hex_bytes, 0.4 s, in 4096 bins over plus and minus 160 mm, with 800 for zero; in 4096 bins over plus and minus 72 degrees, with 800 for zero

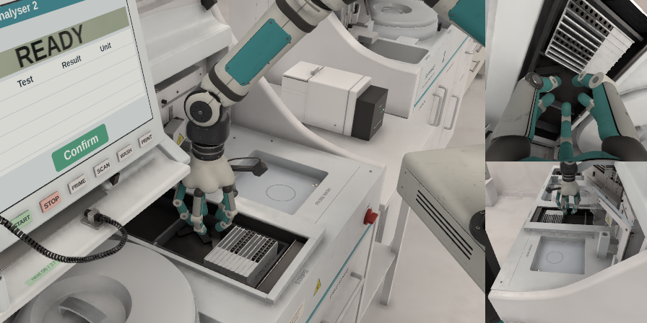R -42 706 940, 0 100 0, -81 0 -59, 42, tips 0 -27 148, 28 -9 148, 18 24 148, -17 24 148, -28 -9 148. Camera 792, 2 52 85, 100 -4 0

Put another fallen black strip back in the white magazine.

800800800800800800C938009F07337F18328417E77E083A82A7EA84280E844842
